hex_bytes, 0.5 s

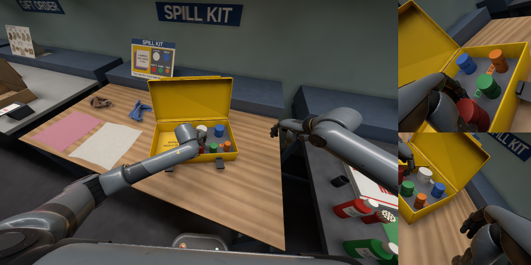R 355 458 370, 1 100 0, -29 0 96, 44, tips 17 16 124, 26 77 125, 6 77 125, -13 40 66. L 5 574 423, -1 100 0, -42 0 -91, 40, tips 16 -16 123, 26 -73 125, 6 -72 125, -14 -43 57. Base. Head 3 48. Camera 669, 0 74 67, 100 0 0

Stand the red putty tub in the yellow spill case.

80080080080080080089F8008008008008008008008008008008008007FF806859800800800BA37F18EF83580C78781D80079A81A800800800800800800800800
